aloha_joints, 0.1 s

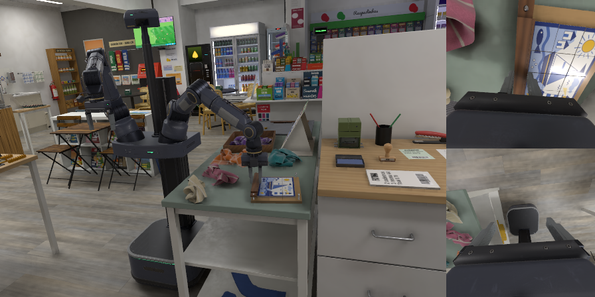R joints -47 35 -18 83 -7 74 34, 446 5 306, 0 0 -100, 0 -100 0, 110. L joints 38 55 -46 59 31 59 114, 351 690 48, 0 0 -100, -15 99 0, 27. Torso joints 558. Base. Camera 1572 1001 576, -90 -33 -28, -32 94 -8
[0.665, 0.960, -0.796, 1.026, 0.549, 1.030, 1.991, 0.24, -0.813, 0.615, -0.311, 1.446, -0.126, 1.289, 0.586, 1.00, 0.558, 0.000, 0.000, 0.000]

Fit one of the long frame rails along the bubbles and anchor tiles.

[0.671, 0.974, -0.788, 1.028, 0.555, 1.018, 1.988, 0.17, -0.813, 0.615, -0.311, 1.446, -0.126, 1.289, 0.585, 1.00, 0.558, 0.000, 0.000, 0.000]
